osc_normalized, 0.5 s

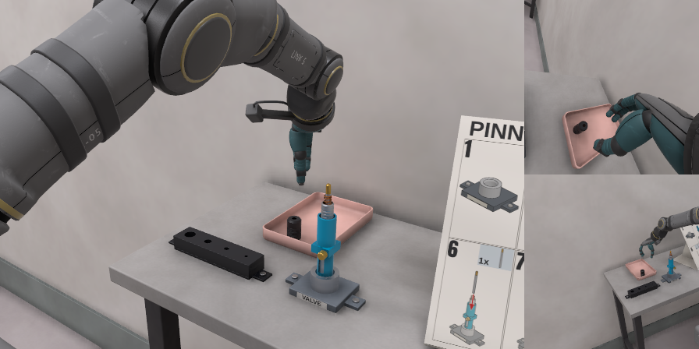R 670 80 945, 1 1 -100, 86 51 2, 41, tips 13 14 105, 20 67 106, 5 68 105. Base. Camera -23 -360 1284, 74 55 -39, 59 -80 -1

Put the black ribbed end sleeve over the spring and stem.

[0.083, 0.099, -0.355, -0.010, 0.017, -0.194, 0.12, 0.000, 0.009, 0.000, 0.000, -0.006, -0.001, 0.000, -0.009, 0.000, 0.000, 0.000, 0.000]
